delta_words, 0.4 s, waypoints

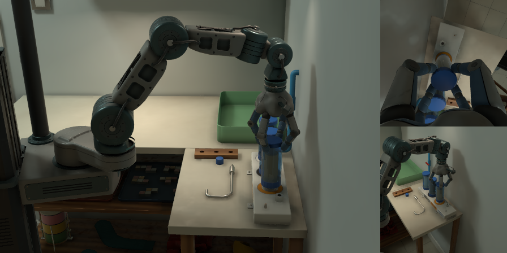R 216 628 1318, -1 100 0, -81 -1 58, 52, tips 0 -35 157, 36 0 157, 0 36 157, -35 0 157. Base. Camera 812, -1 40 92, 100 3 0

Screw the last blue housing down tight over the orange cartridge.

R left 1 down 6 cw 1 close 15t500510496i483500494m500483493r517500494 B500500500
